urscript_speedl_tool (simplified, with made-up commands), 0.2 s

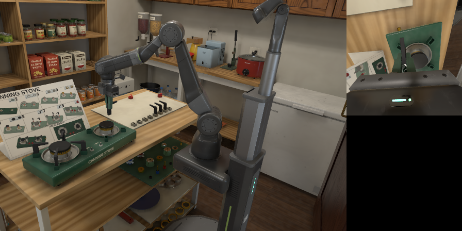R -299 556 1278, 0 100 0, 77 0 -64, 9. Base. Camera 732, 3 42 91, 100 -7 0

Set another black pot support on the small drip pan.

speedl(in_tool([-0.206, 0.004, -0.011, 0.02, -0.02, 1.05]), a=5)
rq_move(254)
set_base([0.000, 0.000, 0.00])
